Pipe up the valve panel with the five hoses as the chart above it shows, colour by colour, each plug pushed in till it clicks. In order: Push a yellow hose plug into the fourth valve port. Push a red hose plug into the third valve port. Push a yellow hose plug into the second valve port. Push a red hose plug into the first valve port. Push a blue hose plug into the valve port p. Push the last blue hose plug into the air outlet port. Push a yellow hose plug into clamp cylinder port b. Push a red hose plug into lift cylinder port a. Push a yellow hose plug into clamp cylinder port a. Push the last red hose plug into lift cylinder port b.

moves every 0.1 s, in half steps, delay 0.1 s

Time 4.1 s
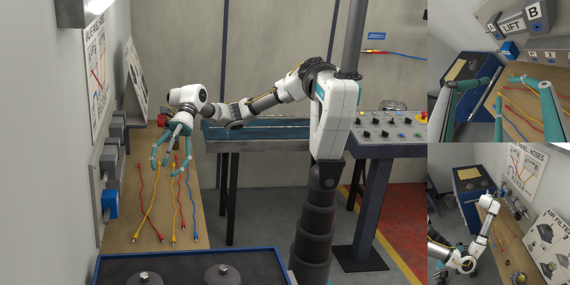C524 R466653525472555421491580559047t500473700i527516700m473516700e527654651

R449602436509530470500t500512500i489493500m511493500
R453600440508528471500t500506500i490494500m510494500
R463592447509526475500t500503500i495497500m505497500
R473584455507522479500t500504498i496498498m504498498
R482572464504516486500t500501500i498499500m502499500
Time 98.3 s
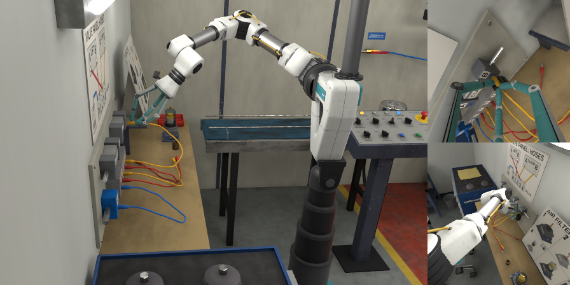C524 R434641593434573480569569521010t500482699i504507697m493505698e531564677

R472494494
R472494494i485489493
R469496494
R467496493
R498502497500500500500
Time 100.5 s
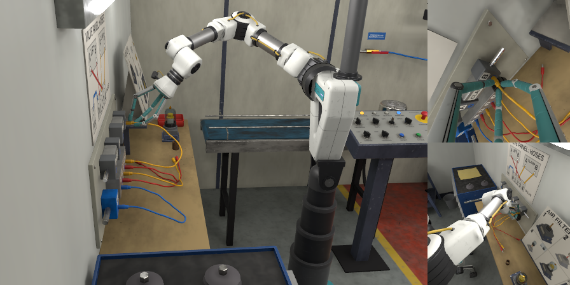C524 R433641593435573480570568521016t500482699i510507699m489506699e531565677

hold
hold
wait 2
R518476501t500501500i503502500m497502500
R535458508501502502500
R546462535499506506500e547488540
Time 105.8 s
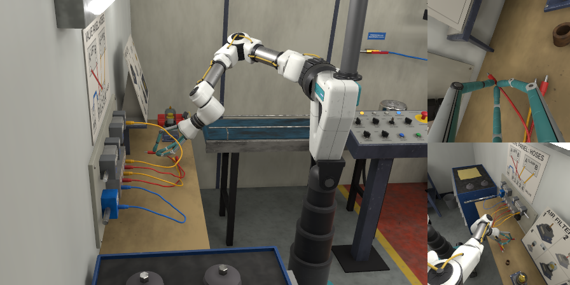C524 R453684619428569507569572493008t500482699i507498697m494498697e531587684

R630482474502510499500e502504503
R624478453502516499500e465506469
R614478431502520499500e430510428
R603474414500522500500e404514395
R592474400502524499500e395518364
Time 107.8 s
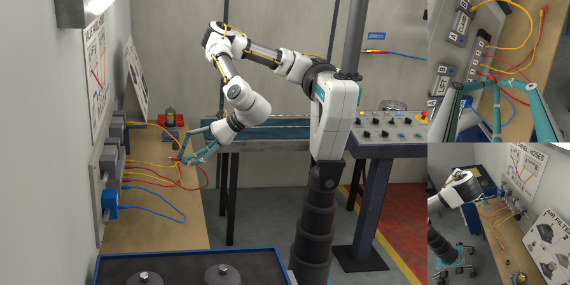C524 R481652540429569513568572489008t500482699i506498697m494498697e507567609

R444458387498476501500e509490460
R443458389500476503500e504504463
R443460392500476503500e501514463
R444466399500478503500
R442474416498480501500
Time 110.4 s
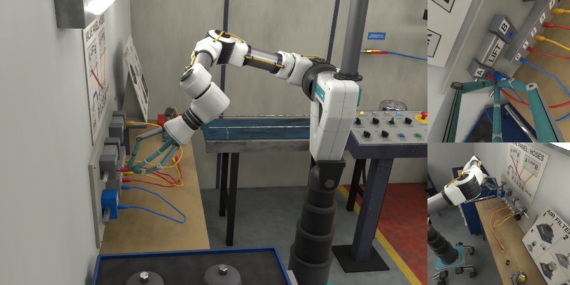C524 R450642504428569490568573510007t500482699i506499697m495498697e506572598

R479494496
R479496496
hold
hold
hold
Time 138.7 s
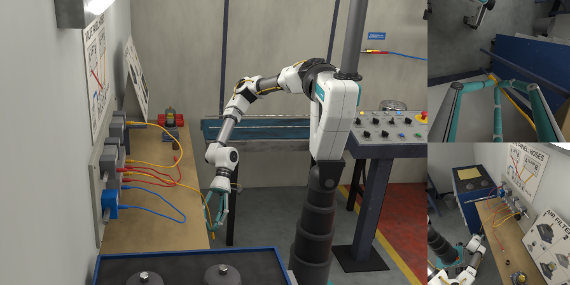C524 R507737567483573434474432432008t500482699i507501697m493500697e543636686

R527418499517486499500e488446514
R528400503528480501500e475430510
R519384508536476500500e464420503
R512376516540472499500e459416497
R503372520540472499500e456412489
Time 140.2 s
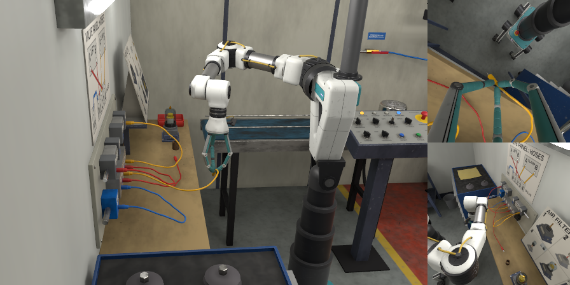C524 R507678577498599490526491404008t500482699i507501697m494500697e520593672

R481446489527460515500
R483448488527460515500
R480448488527462515500
R479450486527462515500
R476452486527462515500
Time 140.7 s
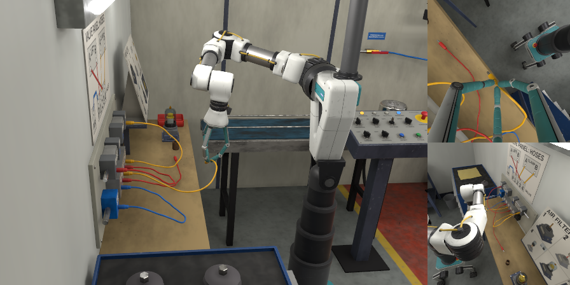C524 R502668577488599507552512415008t500482699i507501697m494500697e513582660

R476454486527462515500
R473456485527462515500
R470456485525462516500
R466456486522460515500
R456454483516458518500
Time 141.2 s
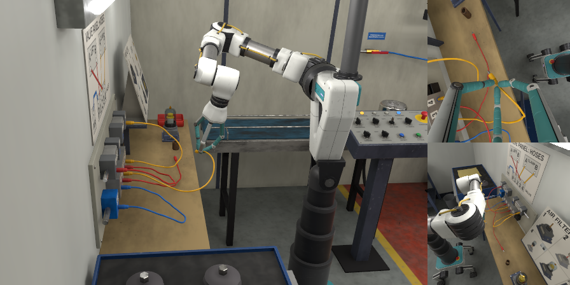C524 R495659575474594520570533436008t500482699i507501697m494500697e510572648

R445452485510458520500
R435456482508456519500
R430458482506456521500e515474516
R427464481506456521500
R425464480505456522500
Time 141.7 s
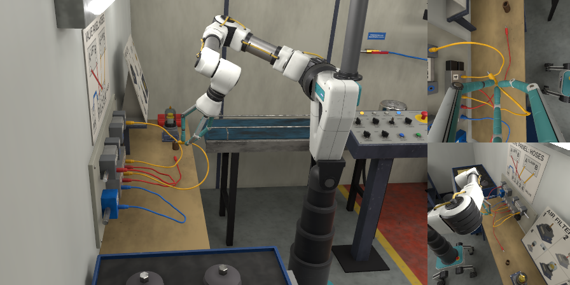C524 R481650572456588517580546463008t500482699i507501697m494499697e512566646

R427466481503456520500
R425468483503456520500
R424470484505456522500t500501500
R422472482505456522500
R421478484505456522500e514508540
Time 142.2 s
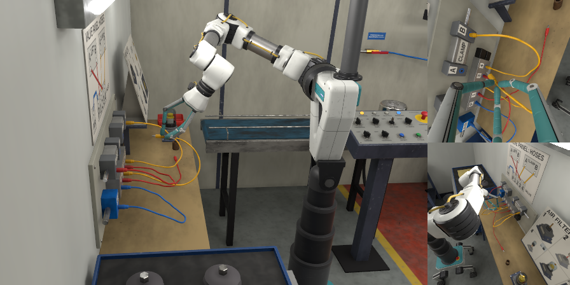C524 R464643568441581503580559490008t500482699i507501697m494499697e514564651

R422484485505458519500
R429494487502466516500
R440502489501476512500t500499501
R459504494
hold
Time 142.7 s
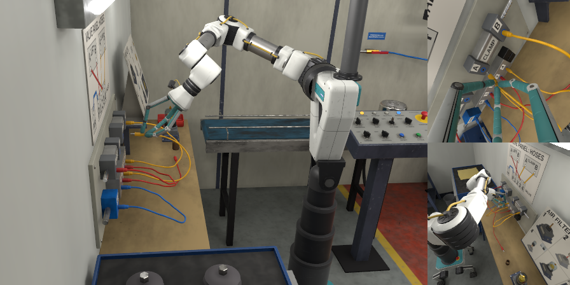C524 R448641564433574489573567511008t500482700i507501697m494499697e516567656

R495498497
Rt500501499
Rt500502498
Rt500502498
hold
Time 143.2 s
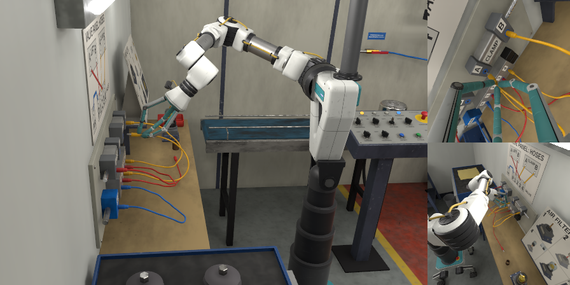C524 R446641564433573488572568512007t500483699i507501697m494499697e516568657

Rt500500501
Rt500499501
hold
hold
R493498498501492494500t500499501
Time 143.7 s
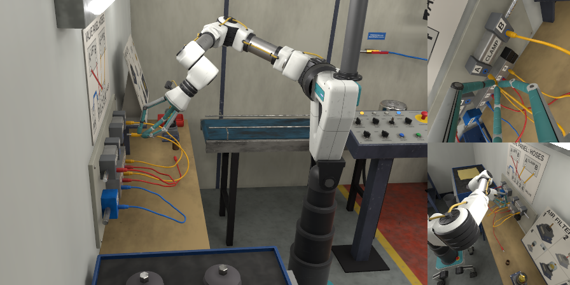C524 R446641564433573488572568512007t500483699i507501697m494499697e516568657

R486498498501486489500
R480498498
R482498496t500501500
R482498494t500501499
R485496494502498499500
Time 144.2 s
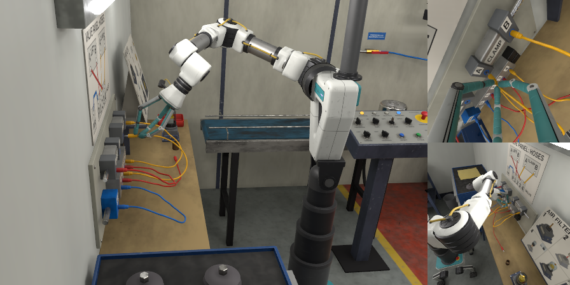C524 R443641564437576485575564517008t500482700i507501698m494499697e516569658

R483494495t500501499
R483494495500500500500
R481494495t500499500
R479494496
hold
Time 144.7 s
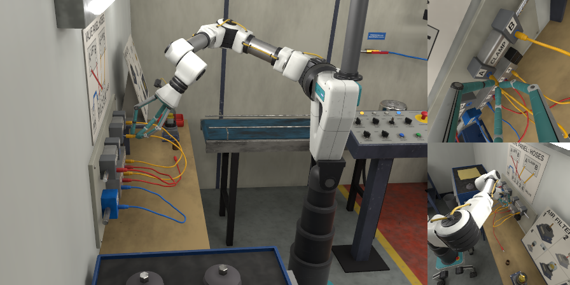C524 R440641563438577485575564517008t500483699i506504698m493502698e515570657

R489496496
hold
hold
R493498498
hold
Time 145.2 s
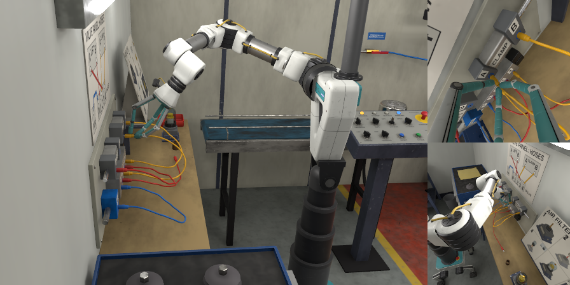C524 R439641563438577485575564517010t500482699i506505698m493504698e514570656

hold
R492498499
R487496500
R483496501
R479494499
R478494497e500496497
R476494496e500496497
R475492497
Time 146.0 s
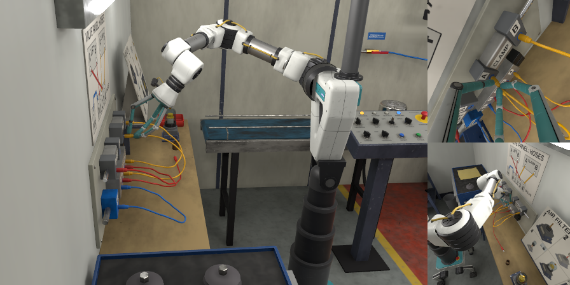C524 R438640563439577485575563517012t500482699i506508698m493506698e514570656

R473492498i490486495m516487493
R472494499i485476490m520483490
R470496498i483470486
R470494498i485468486
R465494497i485468486
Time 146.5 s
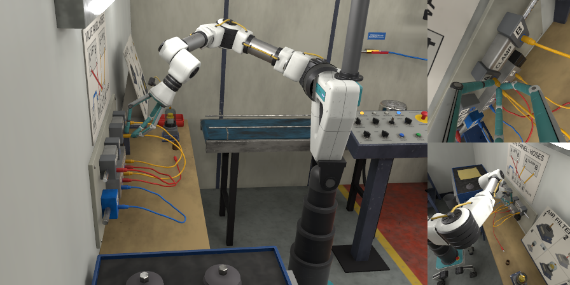C524 R436640563439578485576563517010t500482699i505508697m493504697e514570655

R498502497500500500500i485468486
R497504500500500503500
hold
hold
hold
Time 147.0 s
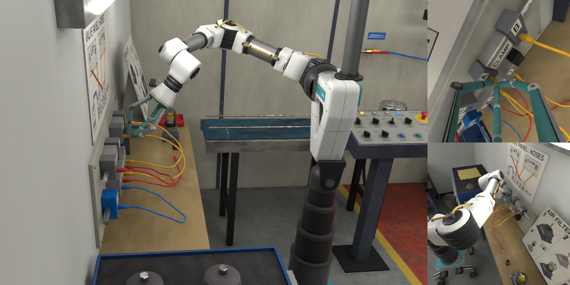C524 R438641563440578485576562518008t500482699i506500696m495497696e514571655

hold
R493496501499502506500
R500498503
R501498502
Rt500503500i486501497
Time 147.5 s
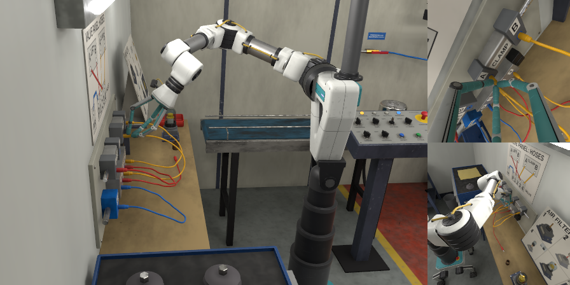C524 R438642563439577485576563517010t500480700i506497695m495495696e514571656

Rt500507500i479503496
Rt500510499i473504493
Rt500509499i477500493
Rt500506499i475496490m519489491
R499500498t500500499i478497491m514491494
Rt500496499i492503495m490506500
Rt500492499i498506495m487508499
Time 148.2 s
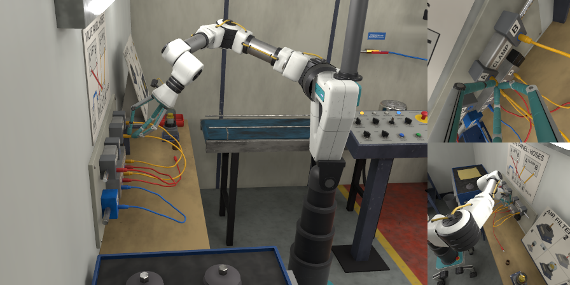C524 R438641564438577485575564517005t500485700i503503698m493499698e515570656

Rt500490499i505509496m488508498
Rt500497500i507503502m498504501
Rt500503501i507500505m505500502
Rt500506501i505497505m507499503
Rm505499501
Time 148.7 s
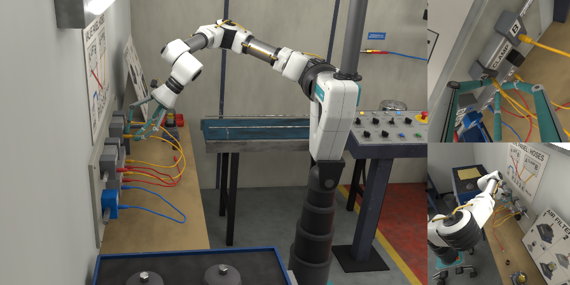C524 R437641564438577485575564517023t500478699i509509697m483507698e514570656

Rm503500501
Rt500501500
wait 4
Rt500501500
R503500500
hold
hold
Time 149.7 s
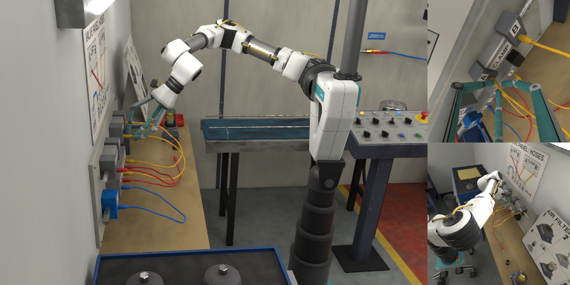C524 R437641564438577485575564517017t500482700i511507699m488506700e515570656

hold
hold
R505494496
R517478499500502500500
R534462504501504502500t500501499
R555460525501514502500
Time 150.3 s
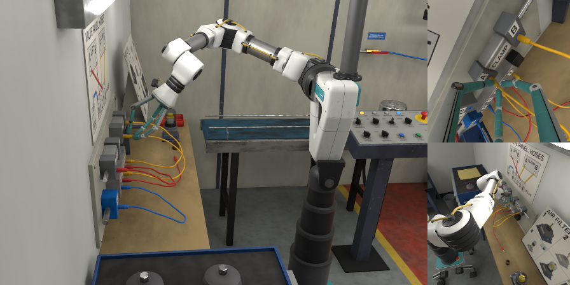C524 R438640564438577485575564516016t500483700i511507699m488506700e515570657

R573474547501524502500e528468529
R582498568501532504500t500499501e530474535
R583520582501538504500e528484539
R582532591501540504500e527494540
R579538593502540503500
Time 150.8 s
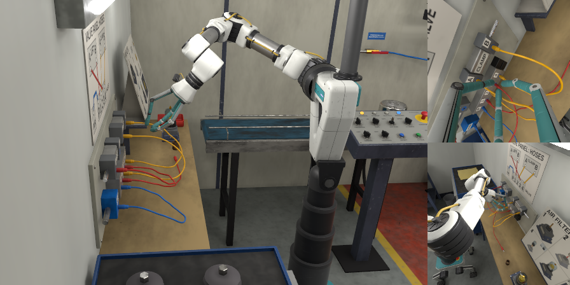C524 R453638577434575497575566502017t500482700i511507699m488506700e520564662

R579542593502540503500
R577546592502542503500
R571554589502542503500
R563564586502542503500e500526516
R549576578502544503500e488536504
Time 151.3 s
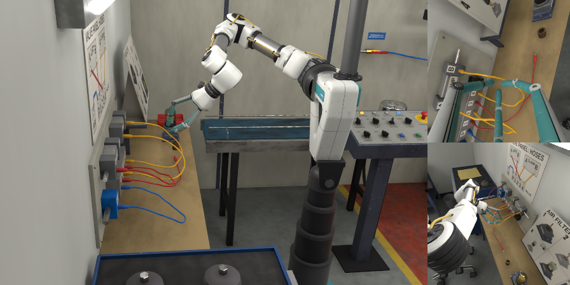C524 R468648598434573517571568481017t500482700i511507699m488506700e524566669

R536586571501546502500e479544493
R523596561502548499500e470556485
R511602555502548499500e467564478
R496604544502546499500e464572470
R483602534501542502500e465574469
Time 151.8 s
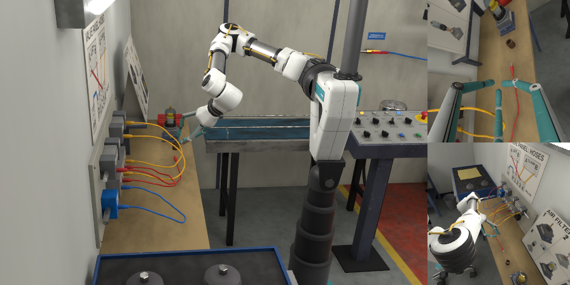C524 R475667613443573537561568460017t500482700i511507699m488506700e519575667

R473596524501536502500
R471586518501532502500
R474572515500520500500
R481558515
R490538510
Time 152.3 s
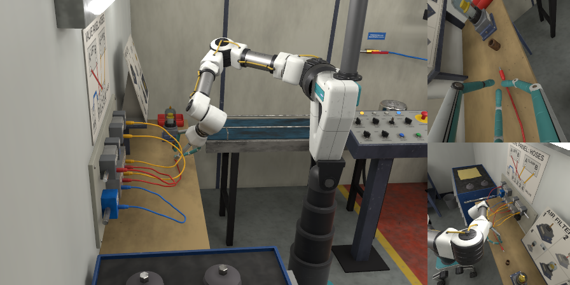C524 R470686619453573550550569447017t500482700i511507699m488506700e513589661

hold
hold
hold
hold
R504500502500498500500
R504504505500496500500e505494509
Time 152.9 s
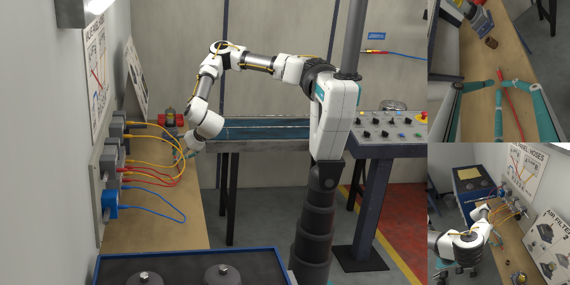C524 R469690621453573550550569447017t500482700i511507699m488506700e512592661

R503510508
R499514506
R498516504
R497516502
R498510501
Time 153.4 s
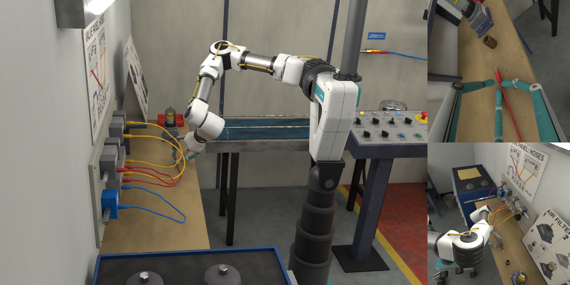C524 R468693622452573549551568448017t500482700i511507699m488506700e513593661

hold
hold
Ri486492495m515493494
Ri479488492m522489491
hold
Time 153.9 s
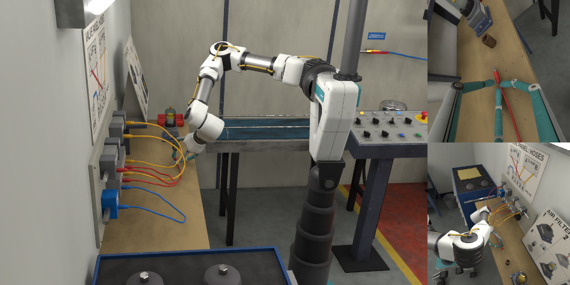C524 R468694622452573549551568448009t500482700i507503698m493503698e513594661

Rm517494493
hold
R502498499t500501499
hold
Rt500502499
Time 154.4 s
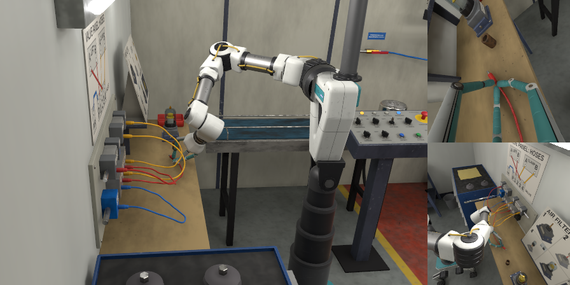C524 R468694622452573549551568448008t500482699i506498697m494498697e513594662

hold
Rt500501500
Rt500500501
hold
Rt500499501
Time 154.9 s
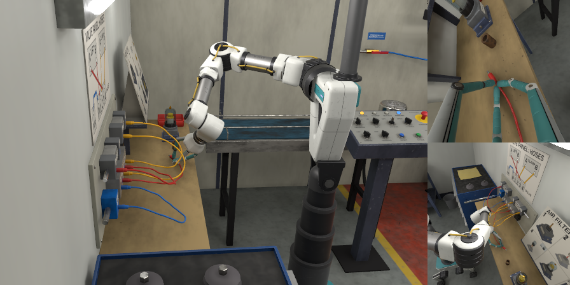C524 R468694622452573549551568448007t500483700i506498697m494498697e513594662

hold
Rt500499500
hold
Rt500500499
Rt500501498
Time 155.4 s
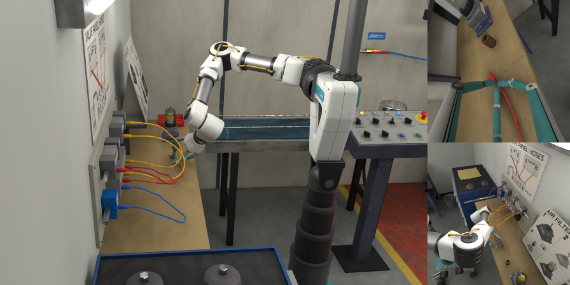C524 R468694622452573549551568448008t500481700i506498697m494498697e513594662

Rt500502498
Rt500502499
Rt500500501
hold
Rt500499502
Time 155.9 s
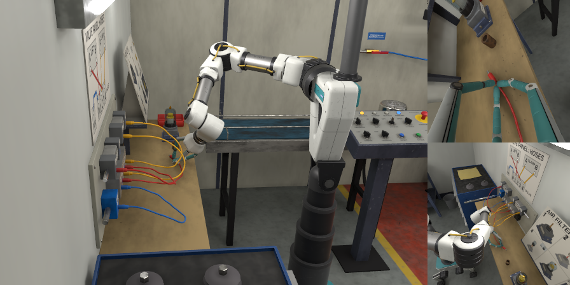C524 R468694622452573549551568448007t500483699i506498697m494498697e513594662

Rt500499502
hold
hold
Rt500501499
Rt500502497
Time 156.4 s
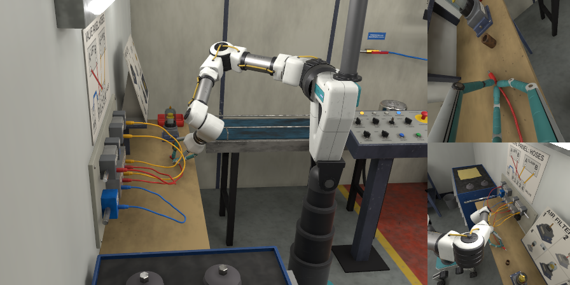C524 R468694622452573549551568448008t500481701i506498697m494498697e513594662

Rt500502496
Rt500502497
Rt500501499
Rt500499502
hold
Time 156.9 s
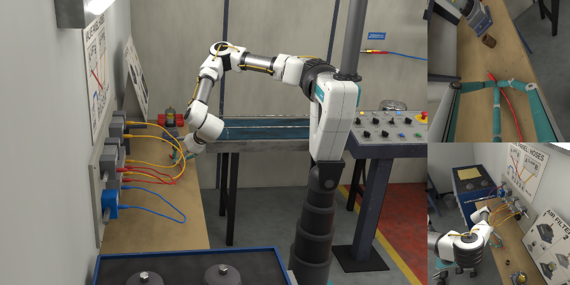C524 R468694622452573549551568448007t500484697i506498697m494497697e513594662

Rt500499502
Rt500499502
Rt500498502
hold
Rt500500501
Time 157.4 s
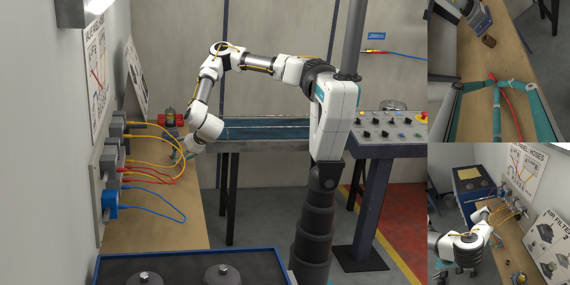C524 R468694622452573549551568448009t500481701i506498697m494497697e513594662

Rt500502499
Rt500503497
Rt500504495
hold
hold
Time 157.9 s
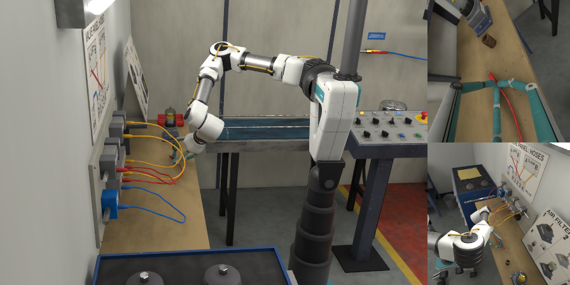C524 R468694622452573549551568448006t500485697i506498697m494497697e513594662

Rt500498502
Rt500497503
R503488498
R505468496500498500500t500499502
R514446489500494500500t500499502
